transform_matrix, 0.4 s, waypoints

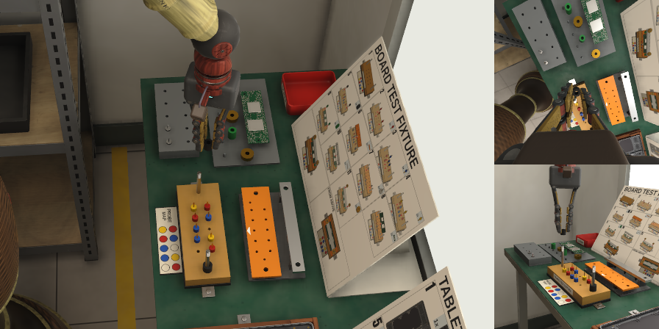R 558 -180 151, 0 1 -100, 64 -77 -1, 16. Camera -51 -949 1386, 41 44 -80, 79 -61 7
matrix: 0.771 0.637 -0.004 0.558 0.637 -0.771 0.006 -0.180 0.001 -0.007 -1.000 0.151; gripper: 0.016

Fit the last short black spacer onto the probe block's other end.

matrix: 0.771 0.637 -0.012 0.519 0.637 -0.771 0.000 -0.207 -0.009 -0.008 -1.000 0.134; gripper: 0.000
